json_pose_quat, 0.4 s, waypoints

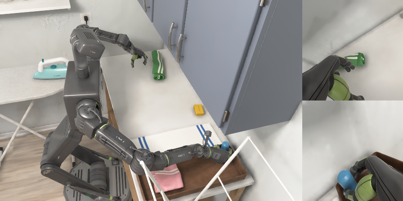R 726 -279 80, 55 65 -53, 75 -66 -3, 30, tips 16 21 125, 24 67 126, 6 66 125, -10 43 55, -22 42 50. L 334 394 171, -1 0 -100, -94 -35 1, 71, tips 15 -4 124, 23 -89 126, 7 -90 125, -10 -40 66, -21 -39 59. Base. Camera 188 -1082 1228, 12 72 -68, 99 -13 4
{"right": {"position": [0.726, -0.279, 0.080], "rotation": [0.212, -0.800, -0.354, -0.436], "gripper": 0.030, "thumb": [0.016, 0.021, 0.125], "index": [0.024, 0.067, 0.126], "middle": [0.006, 0.066, 0.125], "ring": [-0.010, 0.043, 0.055], "little": [-0.022, 0.042, 0.050]}, "left": {"position": [0.334, 0.394, 0.171], "rotation": [0.003, 0.820, -0.572, -0.003], "gripper": 0.071, "thumb": [0.015, -0.004, 0.124], "index": [0.023, -0.089, 0.126], "middle": [0.007, -0.090, 0.125], "ring": [-0.010, -0.040, 0.066], "little": [-0.021, -0.039, 0.059]}, "base": [0.000, 0.000, 0.000]}

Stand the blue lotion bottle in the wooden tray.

{"right": {"position": [0.726, -0.279, 0.077], "gripper": 0.015, "thumb": [0.019, 0.043, 0.119], "index": [0.022, 0.053, 0.122], "middle": [0.006, 0.058, 0.122], "ring": [-0.010, 0.044, 0.055], "little": [-0.021, 0.041, 0.051]}, "left": {"thumb": [0.015, -0.003, 0.124], "ring": [-0.010, -0.041, 0.066]}}
